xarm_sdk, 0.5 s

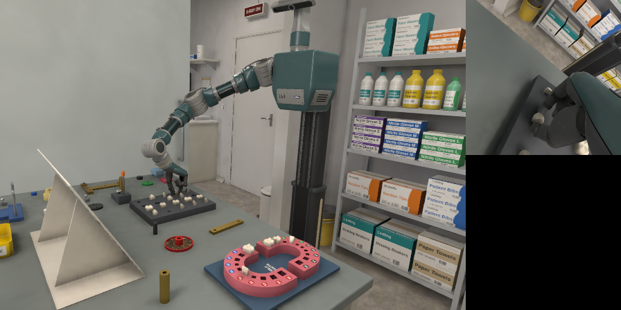R 439 -275 41, 0 1 -100, -100 -2 0, 4, tips 15 33 125, 16 61 126, 6 43 74, -10 40 66, -21 39 60. Base. Camera 1006 786 459, -62 -76 -21, -78 62 4
arm.set_servo_cartesian([438.9, -275.2, 41.2, 180.0, 0.4, -89.0])
arm.set_gripper_position(37)
arm.move_thumb(14.9, 33.1, 124.7)
arm.move_index(15.5, 61.2, 125.7)
arm.move_middle(6.3, 43.3, 74.1)
arm.move_ring(-10.1, 40.2, 65.8)
arm.move_little(-21.1, 38.9, 59.6)
base.move(0.0, 0.0, 0.0)

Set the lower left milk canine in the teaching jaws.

arm.set_servo_cartesian([438.2, -275.8, 64.3, 179.7, 0.4, -89.0])
arm.set_gripper_position(4)
arm.move_thumb(15.9, 42.5, 121.7)
arm.move_index(16.8, 51.1, 122.4)
arm.move_middle(6.3, 43.4, 69.9)
arm.move_ring(-10.0, 40.2, 61.5)
arm.move_little(-20.1, 39.4, 55.8)
base.move(0.1, 0.1, 0.0)
